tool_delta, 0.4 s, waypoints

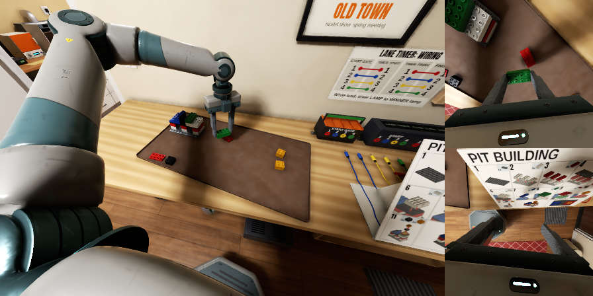R 543 245 80, 0 100 0, 92 0 -39, 128. L 0 412 503, 0 100 0, 92 0 40, 62. Base. Head 23 46. Camera 498, 0 72 70, 100 0 0

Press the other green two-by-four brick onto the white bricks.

R500500500500500500500 L588453467500500439490 B500500500
